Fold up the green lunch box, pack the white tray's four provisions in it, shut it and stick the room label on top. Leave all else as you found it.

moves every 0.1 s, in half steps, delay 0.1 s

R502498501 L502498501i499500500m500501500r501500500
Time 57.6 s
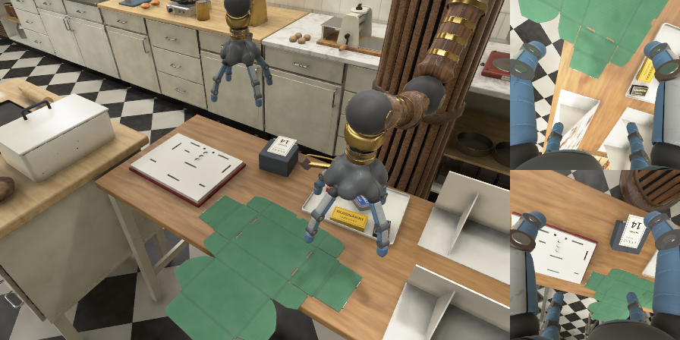C540 R484642527500600500550500414195t500390679i609500679m500609679r391500679e498580631 L549655388500600500450500586195t500610679i610500679m500390679r390500679e612618465

R496492498499500502500t500506500i494500500m500494500r506500500 L497494503t500494500i494500500m500506500r506500500e484494502
R489484495498502504500t500512500i489500500m500489500r511500500 L489486506t500488500i488500500m500512500r512500500e466490511
R482480492498504505500t500511500i489500500m500489500r511500500 L481480507t500489500i489500500m500512500r512500500e447484525
R474476489497504507500t500509500i489500500m500489500r511500500 L477476512t500491500i489500500m500511500r511500500e431478537
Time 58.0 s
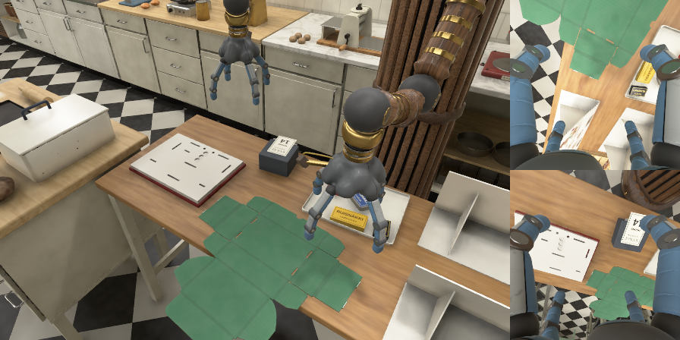C540 R483640527499600499550500413187t500397679i603500679m500603679r397500679e497580630 L547654389500600500450500586187t500604679i603500679m500397679r397500679e609618466

R457468478495506511500t500506500i489500500m500489500r511500500 L466468518t500494500i489500500m500511500r511500500e418468540
R441464469493510516500t500505500i489500500m500489500r511500500 L455462522t500495500i489500500m500511500r511500500e415460538
R430470462492512523500t500505500i489500500m500489500r511500500 L445456526t500495500i489500500m500511500r511500500e419456534
R421478456490514528500t500507500i489500500m500489500r511500500 L439454528t500493500i489500500m500511500r511500500e425454525
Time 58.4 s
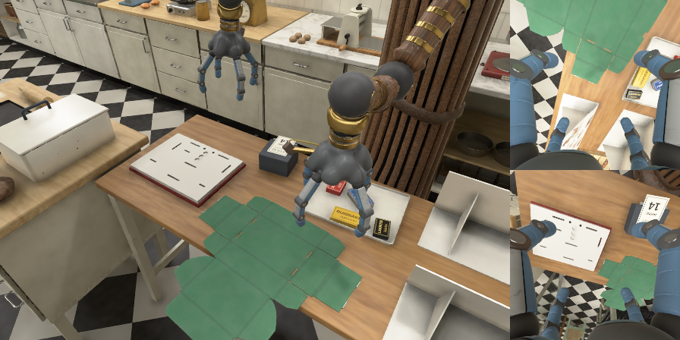C540 R471633520489599496544501410161t500408679i588500679m500588679r412500679e494575627 L538646392499600501450499586160t500592679i588500679m500413679r413500679e593612475

R419486455490516528500t500508500i489500500m500489500r511500500 L433454527t500492500i489500500m500511500r511500500e431450522
R423492457489514526500t500508500i489500500m500489500r511500500 L428454529t500491500i489500500m500511500r511500500e440450512
R439496466490510522500t500508500i489500500m500489500r511500500 L427456531t500491500i489500500m500512500r512500500
R460498477493508516500t500509500i489500500m500489500r511500500 L434460530t500491500i488500500m500512500r512500500
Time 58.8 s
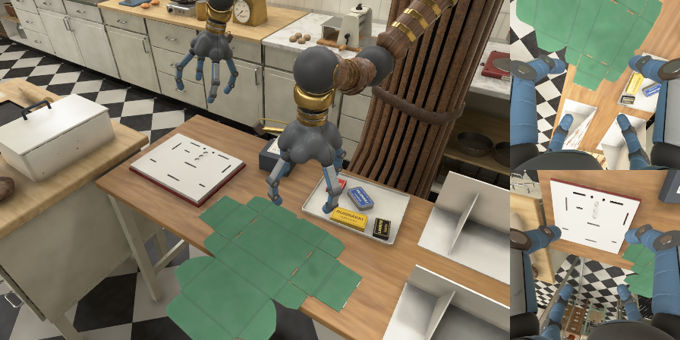C540 R454631511472596492535502406141t500416679i577500679m500576679r424500679e492572620 L524638397500600500450500586140t500584679i576500679m500424679r424500679e579602480

R481498489495504511500t500509500i488500500m500488500r512500500 L450470524t500491500i488500500m500512500r512500500
R497498497t500509500i488500500m500488500r512500500 L467478516t500491500i488500500m500512500r512500500
Rt500509500i488500500m500488500r512500500 L483486508t500490500i488500500m500512500r512500500
Rt500511500i487500500m500487500r513500500 Lt500488500i488500500m500512500r512500500
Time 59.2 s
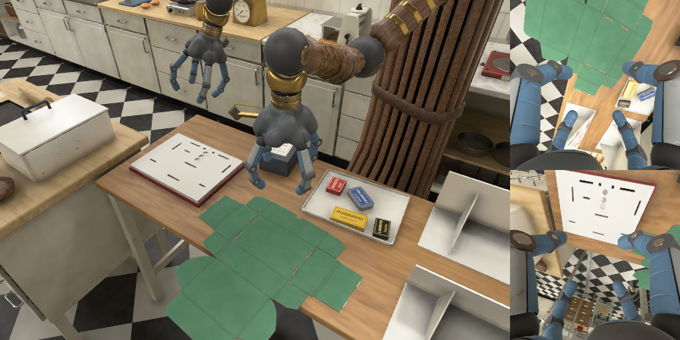C540 R447631508464593490531501405116t500427679i563500679m500563679r437500679e492572618 L512631402501600500450500586115t500573679i562500679m500438679r438500679e572596481

Rt500512500i487500500m500487500r513500500 Lt500488500i487500500m500513500r513500500
Rt500512500i487500500m500487500r513500500 Lt500488500i487500500m500513500r513500500
Rt500513500i487500500m500487500r513500500 Lt500487500i487500500m500513500r513500500
Rt500513499i487500499m500487499r513500499 Lt500487500i487500500m500513500r513500500
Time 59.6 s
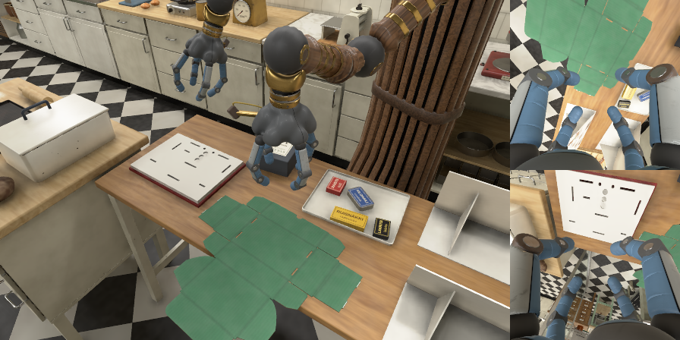C540 R448631508464593489531501405084t500443679i546500679m500546679r454500679e492572619 L511631403500600500450500586082t500556679i546500679m500455679r455500679e572596481

Rt500513499i487500499m500487499r513500499 Lt500487500i487500500m500513500r513500500
R506496501t500513500i487500500m500487500r513500500 L506498501t500487499i487500499m500513499r513500499
Rt500512500i488500500m500488500r512500500 Lt500487499i488500499m500506499r506500499
Rt500511500i495500500m500495500r505500500 Lt500487500i494500500m500506500r506500500
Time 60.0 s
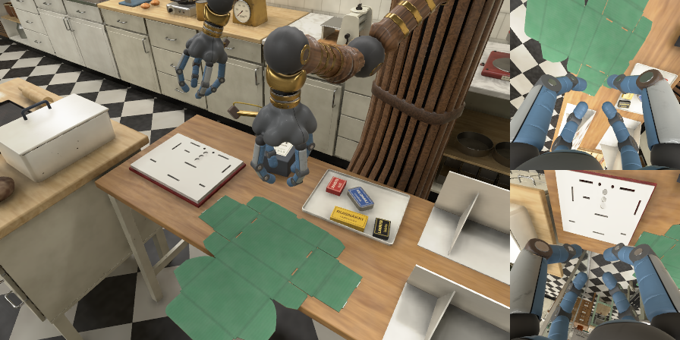C540 R448631508464593489531501405052t500459679i531500679m500531679r469500679e492573619 L512631403500600500450500586050t500539679i531500679m500470679r470500679e572596481

Rt500512500i495500500m500495500r505500500 Lt500489500i496500500m500504500r504500500
Rt500504500i497500499m500497499r503500499 Lt500499499i496500498m500505498r505500498
Rt500507497i485500494m500485494r515500494 Lt500493496i485500493m500516493r516500493
Rt500503500i499500500m500499500r501500500 Lt500496500i499500500m500501500r501500500
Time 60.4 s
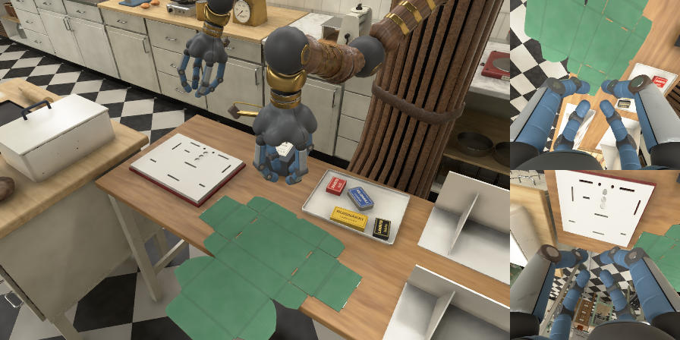C540 R448631508464593489531501405035t500471679i526500679m500526679r474500679e492573619 L512631403500600500450500586035t500528679i525500679m500474679r474500679e572596481

Rt500505498i495500497m500495497r505500497 Lt500493498i493500497m500507497r507500497
Rt500498502i507500503m500507503r493500503 Lt500489495i486500492m500513492r513500492
Rt500499500i503500501m500503501r497500501 L502496501t500501501i505500502m500495502r495500502
Rt500505498i494500497m500494497r506500497 L498494499499502502500t500500501i500500501m500500501r500500501
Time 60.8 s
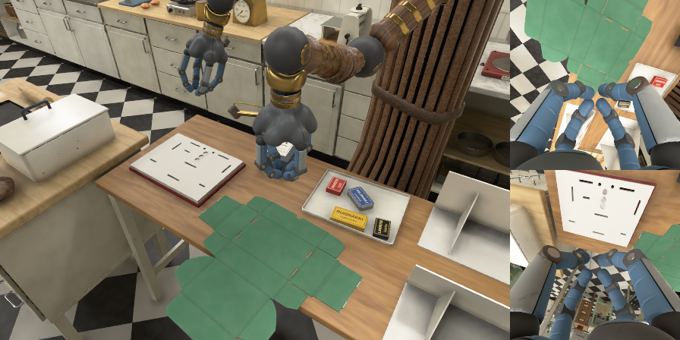C540 R448630508464593489531501405028t500473678i521500677m500521677r479500677e492573619 L512631403500600500450500586012t500519674i512500672m500487672r487500672e572596481

Rt500501500i502500501m500502501r498500501 L495492498498506504500t500507505i513500507m500488507r488500507
Rt500501500i499500500m500499500r501500500 L490488498496508505500t500503502
Rt500503499i495500498m500495498r505500498 L485482495496510505500e497492488
Rt500499501i504500501m500504501r496500501 L478478495495514506500i503500501e497490481
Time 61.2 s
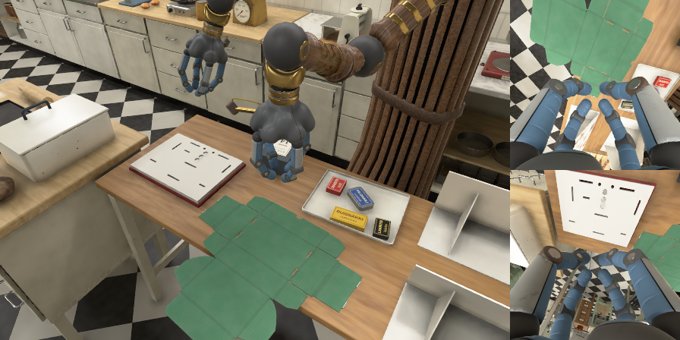C540 R448631508464593489531501405026t500475678i521500677m500521677r479500677e492573619 L509629402498600498454501589028t500525679i523500679m500477679r477500679e571596481

Rt500500502i505500502m500505502r495500502 L475476493494518508500m500499500e498490484
Rt500498502 L472472494491520509500e497490483
L468468494491522509500e497490481
L462464496491524511500e497488481
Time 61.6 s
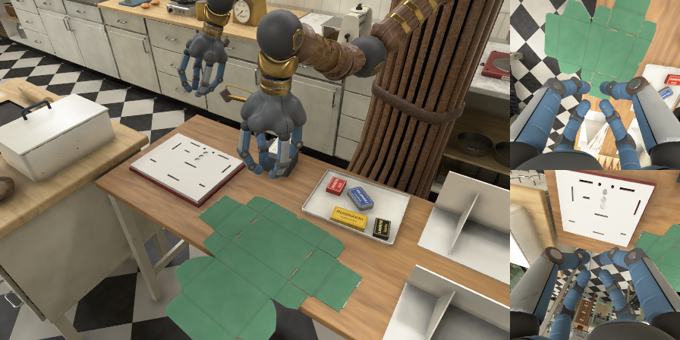C540 R448631508464593489531501405029t500475679i524500679m500524679r476500679e492572619 L502623400492599493467504594030t500525679i525500679m500475679r476500679e572595478

L458462496488528512500e498488479
L454460499488532512500e498488479
L453458503488532512500e499488478
L451454506485534513500e500490476
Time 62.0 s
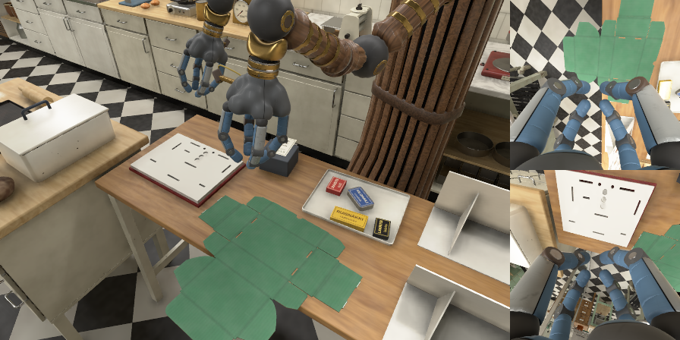C540 R448631508464593489531501405030t500475679i525500679m500525679r475500679e492572619 L491615400482598488488510599030t500525679i525500679m500475679r476500679e572593474

L450454508483538512500e502490477
L448456514483540512500e501488474
L446456517483542512500e503488473
L447456525482544511500e503488473
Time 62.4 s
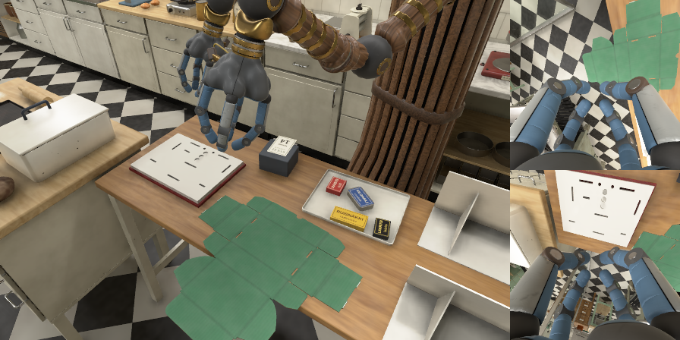C540 R448630508464593489531501405030t500475679i525500679m500525679r475500679e492573619 L479605402470594483516523596030t500525679i525500679m500475679r476500679e572591469

L447458529482546511500e504488471
L447464535481548509500e504488471
L451468541481548509500e505488469
L453474547481548507500e507488470
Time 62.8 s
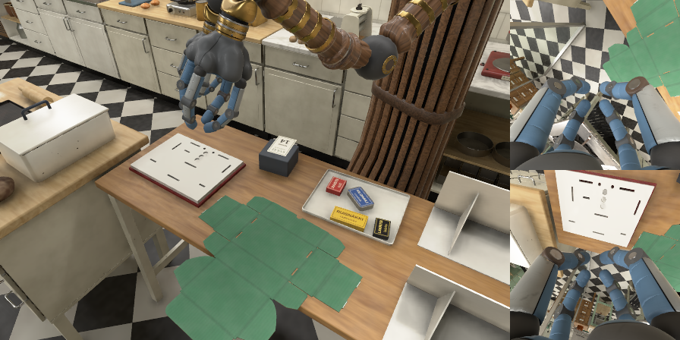C540 R448631508464593489531501405030t500475679i525500679m500525679r475500679e492573619 L466596409458589481546538580030t500525679i525500679m500475679r476500679e574590464

L457480551481550507500e509488471
L462488555482552505500e511490470
L467496560480552504500e511490470
L470504561481552503500e512490468
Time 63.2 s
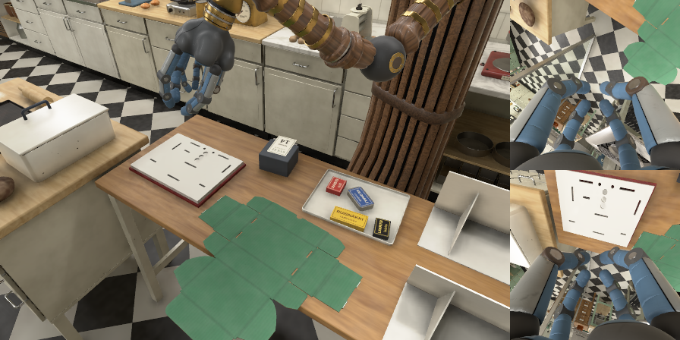C540 R448630508464593489531501405030t500475679i525500679m500525679r475500679e492572619 L456593419450585485567549555030t500525679i525500679m500475679r476500679e576588458

L476510559483552503500e512488468
L483514556484550502500e513488466
L488516552482550501500e514484465
L491514544480548500500e513478462
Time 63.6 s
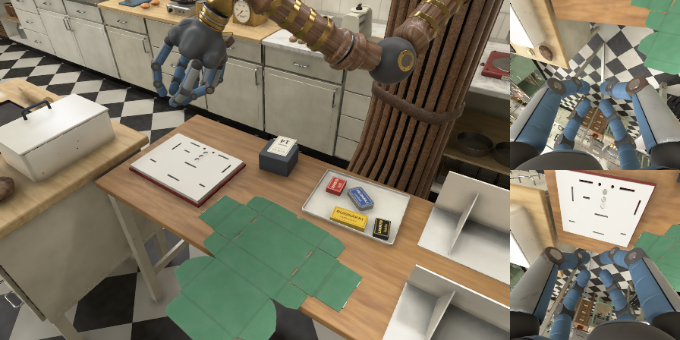C540 R448631508464593489531501405030t500475679i525500679m500525679r475500679e492573619 L449596434445583494582555513030t500525679i525500679m500475679r476500679e580587451

L493508536479546502500e509470460
L495504531478546501500e507466459
L496502523476544500500e505460459
L498502514476542500500e505456459
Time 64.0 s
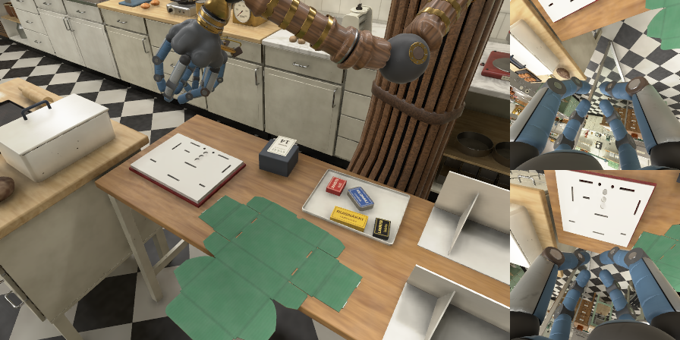C540 R448631508464593489531501405030t500475679i525500679m500525679r475500679e492573619 L447598442444583498580554474030t500525679i525500679m500475679r476500679e583582442

L501504507476540500500e505454459
L505510502475538497500e509454460
L512516499476536496500e506452463
L516520494478534495500e509454465
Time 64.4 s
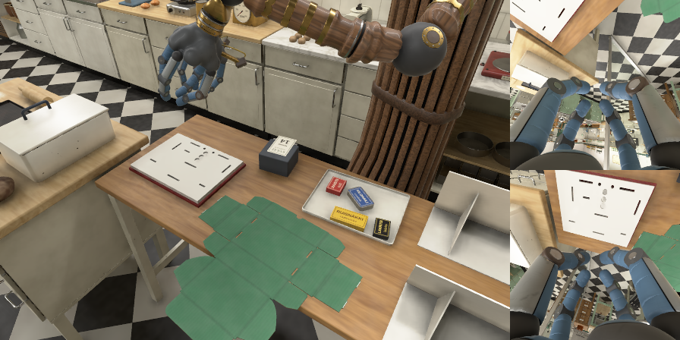C540 R448631508464593489531501405030t500475679i525500679m500525679r475500679e492573619 L447601444445583498569544442030t500525679i525500679m500475679r476500679e585573433

L519526487480532495500e511456466
L523532482481530494500e509458469
L528534477482526492500e510460474
L529536474483524490500e508462477
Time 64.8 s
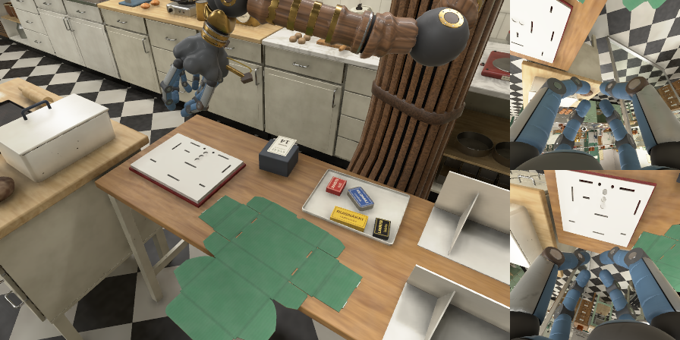C540 R448631508464593489531501405030t500475679i525500679m500525679r475500679e492573619 L450607441448585497556532423030t500525679i525500679m500475679r476500679e589564425

L534536469484524491500e511464476
L534536467486522492500e512468479
L538536464487518490500e510468483
L538534464489516491500e509472484
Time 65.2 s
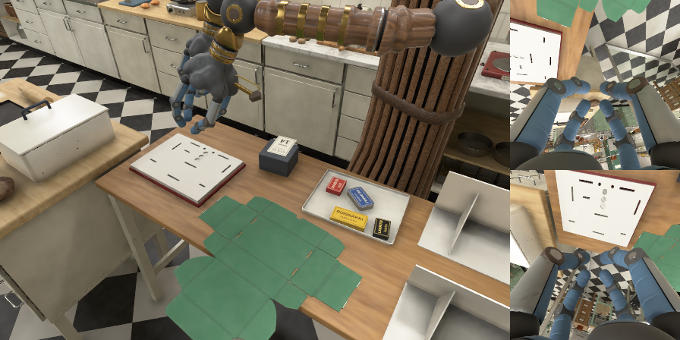C540 R448630508464593489531501405030t500475679i525500679m500525679r475500679e492573619 L458617433453588494541516410030t500525679i525500679m500475679r476500679e594556418

L536532464489514491500e508472486
L537530466491514491500e506472487
L534526467493512492500e507478490
L534524469493510492500e501482494
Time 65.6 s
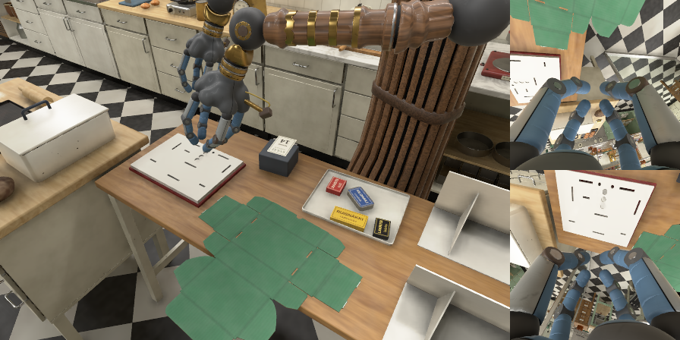C540 R448630508464593489531501405030t500475679i525500679m500525679r475500679e492573619 L466624425458591492532506405030t500525679i525500679m500475679r476500679e598549414

L530520472494508493500e500484496
L527516475494506493500e501490498
L523512482496506494500e496494500
L519510487497504497500e496494500
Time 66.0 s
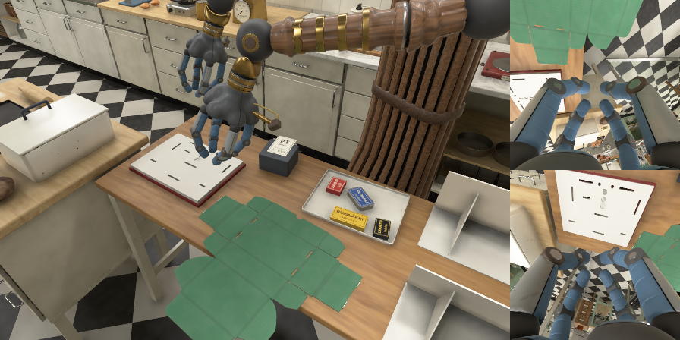C540 R448630508464593489531501405030t500475679i525500679m500525679r475500679e492572619 L472629419463592490526500404030t500525679i525500679m500475679r476500679e601545411

L514508489497502497500e497498503
L510502493e491500505
Le489502506
hold
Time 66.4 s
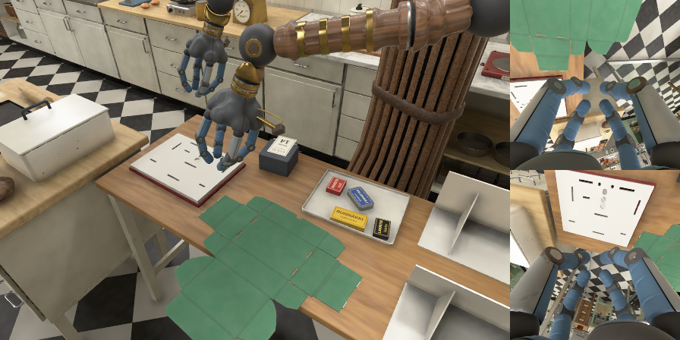C540 R448631508464593489531501405030t500475679i525500679m500525679r475500679e492572619 L474631416464593490525499403030t500525679i525500679m500475679r476500679e602544410

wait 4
L503498503
hold
hold
hold
